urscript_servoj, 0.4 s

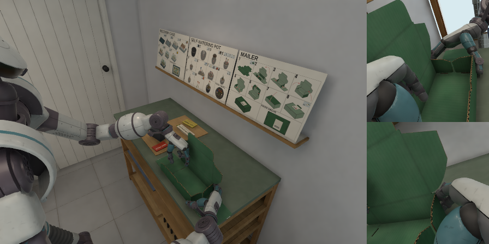R joints 18 33 -7 99 85 -44 7, 638 -206 29, 4 85 -53, 100 0 8, 119, tips 20 -17 148, 30 141 144, 6 137 152. L joints 49 26 -39 105 58 -71 -7, 637 -22 98, -10 -17 -98, -57 82 -8, 40, tips 22 -17 153, 22 -98 155, 9 -55 93. Torso joints 516. Base. Camera 220 -685 866, 47 69 -55, 83 -56 -1
servoj([0.3060, 0.5751, -0.1200, 1.7311, 1.4814, -0.7672, 0.1260]) # right
rq_move(0) # right
set_thumb([0.020, -0.017, 0.148]) # right
set_index([0.030, 0.141, 0.144]) # right
set_middle([0.006, 0.137, 0.152]) # right
servoj([0.8562, 0.4560, -0.6734, 1.8364, 1.0062, -1.2467, -0.1144]) # left
rq_move(170) # left
set_thumb([0.022, -0.017, 0.153]) # left
set_index([0.022, -0.098, 0.155]) # left
set_middle([0.009, -0.055, 0.093]) # left
set_torso([0.516])
set_base([0.000, 0.000, 0.0000])

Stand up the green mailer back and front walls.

servoj([0.3068, 0.5758, -0.1225, 1.7276, 1.4790, -0.7696, 0.1306]) # right
set_thumb([0.019, -0.004, 0.152]) # right
set_index([0.030, 0.140, 0.144]) # right
set_middle([0.006, 0.121, 0.155]) # right
servoj([0.7976, 0.4884, -0.5659, 1.8913, 1.0248, -1.2909, 0.1600]) # left
rq_move(201) # left
set_thumb([0.021, -0.025, 0.153]) # left
set_index([0.022, -0.088, 0.155]) # left
set_middle([0.008, -0.054, 0.094]) # left
